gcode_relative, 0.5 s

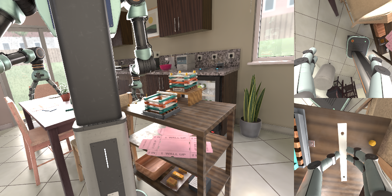R 408 -270 66, 0 0 -100, 76 65 0, 13, tips 0 -15 145, 12 15 147, -12 15 147. L 260 300 220, 0 0 -100, 0 -100 0, 126, tips 0 75 145, 12 -74 147, -12 -74 147. Base. Camera -769 -44 385, 94 -24 -26, -27 -96 -9

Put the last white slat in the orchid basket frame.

T1 G91 G1 X-41.9 Y-11.5 Z94.5 A-0.2 B-0.1 C26.9 S0.5
